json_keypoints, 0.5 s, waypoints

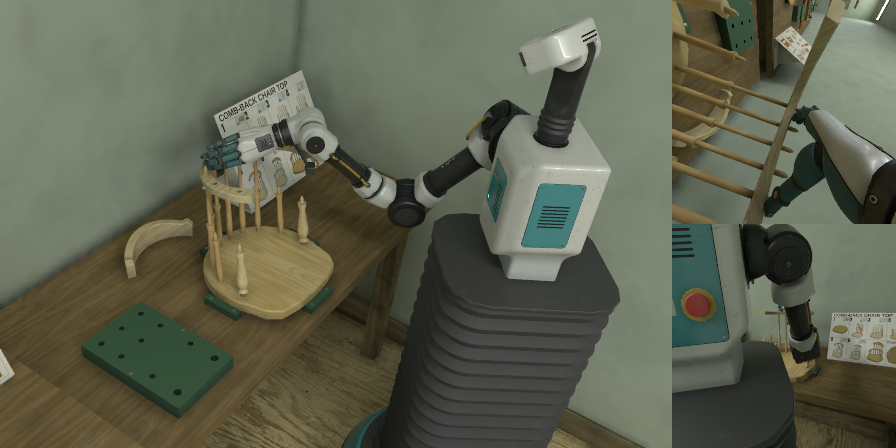R 641 -317 306, 72 -48 -49, 58 82 4, 96, tips 9 -21 116, 16 121 113, 4 122 113, -12 126 109, -30 122 87. Base. Camera 559 1177 1244, -11 -79 -60, -99 5 12
{"arm": {"points": [554.1, -259.0, 365.2, 607.4, -364.5, 303.7, 674.1, -269.8, 308.3], "thumb": [8.8, -21.3, 116.4], "index": [16.4, 120.6, 112.8], "middle": [4.0, 122.0, 112.8], "ring": [-12.1, 126.1, 108.7], "little": [-29.6, 121.7, 87.3]}, "base": [0.0, 0.0, 0.000]}

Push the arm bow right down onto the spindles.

{"arm": {"points": [551.7, -259.1, 314.2, 605.2, -364.0, 251.8, 671.2, -268.7, 255.9], "thumb": [15.4, -29.4, 113.2], "index": [20.6, 123.8, 112.2], "middle": [4.0, 124.0, 112.8], "little": [-29.8, 121.2, 87.7]}, "base": [-0.1, -0.1, 0.001]}
